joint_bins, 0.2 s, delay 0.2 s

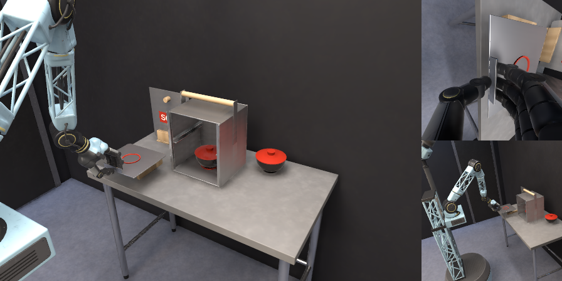R joints -10 44 22 127 52 -37 -31, 649 242 855, 58 -1 -82, 82 -2 58, 0, tips 0 -12 175, 30 11 178, 0 11 178, -30 12 178. Torso joints 542. Base. Camera -97 -707 1561, 75 47 -46, 52 -85 -2

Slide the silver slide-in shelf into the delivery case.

145 118 126 138 109 135 132 0 128 128 128 128 128 128 128 128 128 128 128 128 128 128 128 128
